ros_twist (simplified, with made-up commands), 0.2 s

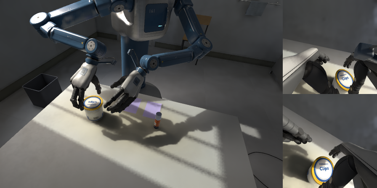R 465 -588 136, 0 0 -100, 53 -85 0, 124, tips 21 -6 176, 34 139 178, 9 139 178, -14 57 93, -30 56 84. L 529 -487 175, -38 -66 -65, -87 49 1, 136, tips 21 16 175, 30 -148 177, 6 -149 178, -18 -150 173, -40 -147 146. Camera 1118 -658 717, -64 40 -66, 48 88 6

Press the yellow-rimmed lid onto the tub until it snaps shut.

right_twist: {linear: {x: 0.029, y: 0.018, z: 0.025}, angular: {x: 0.00, y: 0.00, z: 0.00}}
right_gripper: {position: 0.124}
right_thumb: {thumb_x: 0.000, thumb_y: 0.000, thumb_z: 0.000}
right_index: {index_x: 0.000, index_y: 0.000, index_z: 0.000}
right_middle: {middle_x: 0.000, middle_y: 0.000, middle_z: 0.000}
right_ring: {ring_x: 0.000, ring_y: 0.000, ring_z: 0.000}
right_little: {little_x: 0.000, little_y: 0.000, little_z: 0.000}
left_twist: {linear: {x: 0.000, y: 0.000, z: 0.000}, angular: {x: 0.00, y: 0.00, z: 0.00}}
left_gripper: {position: 0.136}
left_thumb: {thumb_x: 0.000, thumb_y: 0.000, thumb_z: 0.000}
left_index: {index_x: 0.000, index_y: 0.000, index_z: 0.000}
left_middle: {middle_x: 0.000, middle_y: 0.000, middle_z: 0.000}
left_ring: {ring_x: 0.000, ring_y: 0.000, ring_z: 0.000}
left_little: {little_x: 0.000, little_y: 0.000, little_z: 0.000}
